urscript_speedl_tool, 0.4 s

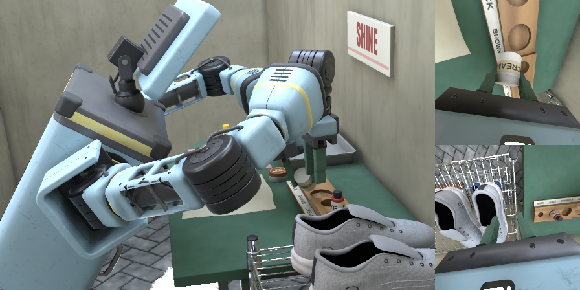R 157 453 1094, 1 100 1, -23 0 97, 38. L 175 605 1420, 26 96 -11, 93 -28 -25, 43. Base. Camera 694, -3 33 94, 100 8 0

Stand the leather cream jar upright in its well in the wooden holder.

speedl(in_tool([0.000, 0.000, 0.000, 0.00, 0.00, 0.00]), a=5) # right
rq_move(167) # right
speedl(in_tool([-0.012, 0.043, 0.018, -0.01, -0.46, -0.53]), a=5) # left
rq_move(170) # left
set_base([0.000, 0.000, 0.000])
